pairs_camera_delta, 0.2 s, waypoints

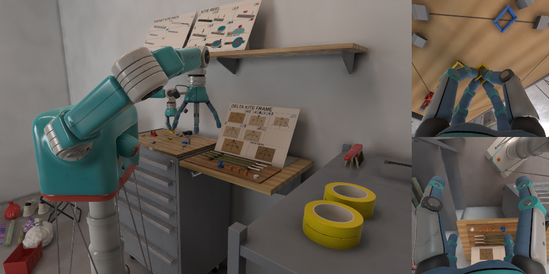R -30 -40 851, 0 97 24, -2 -24 97, 126, tips 0 -73 123, 72 0 123, 0 72 123, -72 0 123. L -210 -57 1606, 0 97 23, 74 16 -65, 7, tips 0 11 122, 14 0 123, 0 -9 122, -14 0 123. Base. Camera 431, 0 -97 -24

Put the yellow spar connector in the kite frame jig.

R: position x=+0 y=+0 z=+0 | L: position x=-17 y=-2 z=+35 rotation rx=+0.0 ry=-0.5 rz=-0.1 grip=-7 thumb thumb_x=+0 thumb_y=-9 thumb_z=-5 index index_x=-15 index_y=+0 index_z=-9 middle middle_x=+0 middle_y=+15 middle_z=-9 ring ring_x=+15 ring_y=+0 ring_z=-9
